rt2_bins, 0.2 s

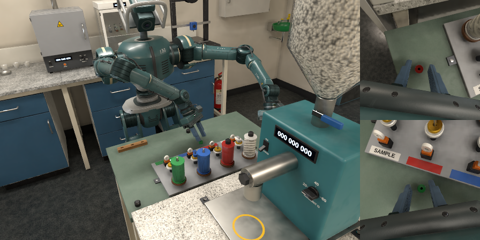R 435 103 39, 43 25 -87, 51 -86 0, 37. L 590 388 39, 44 -25 -86, -49 -87 0, 37. Base. Camera 1327 -368 709, -80 33 -50, 41 91 -5

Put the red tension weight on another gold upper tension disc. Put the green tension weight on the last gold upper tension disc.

0 129 128 124 128 128 128 170 128 128 124 128 128 128 170 128 128 128
